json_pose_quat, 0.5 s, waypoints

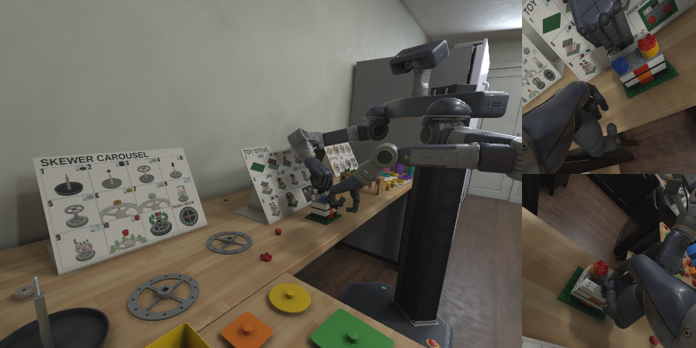R 433 73 99, 0 1 -100, -66 76 0, 0, tips 15 41 103, 20 50 106, 7 45 63, -10 43 56, -22 42 51. L 412 228 77, 0 0 -100, -76 65 0, 14, tips 18 -27 106, 17 -67 108, 7 -43 74, -10 -40 66, -22 -39 60. Base. Camera 764 988 373, -10 -97 -21, -100 9 2
{"right": {"position": [0.433, 0.073, 0.099], "rotation": [0.003, -0.350, 0.937, 0.003], "gripper": 0.000, "thumb": [0.015, 0.041, 0.103], "index": [0.020, 0.050, 0.106], "middle": [0.007, 0.045, 0.063], "ring": [-0.010, 0.043, 0.056], "little": [-0.022, 0.042, 0.051]}, "left": {"position": [0.412, 0.228, 0.077], "rotation": [0.002, 0.421, -0.907, 0.002], "gripper": 0.014, "thumb": [0.018, -0.027, 0.106], "index": [0.017, -0.067, 0.108], "middle": [0.007, -0.043, 0.074], "ring": [-0.010, -0.040, 0.066], "little": [-0.022, -0.039, 0.060]}, "base": [0.000, 0.000, 0.000]}

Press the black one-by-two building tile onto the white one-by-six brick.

{"right": {"position": [0.433, 0.072, 0.096], "rotation": [0.000, -0.350, 0.937, 0.001], "thumb": [0.018, 0.047, 0.102], "index": [0.021, 0.045, 0.104], "ring": [-0.010, 0.044, 0.056]}, "left": {"position": [0.413, 0.229, 0.076], "rotation": [0.002, 0.421, -0.907, 0.001], "thumb": [0.018, -0.026, 0.106], "index": [0.018, -0.067, 0.107], "middle": [0.007, -0.044, 0.074], "little": [-0.021, -0.039, 0.060]}}
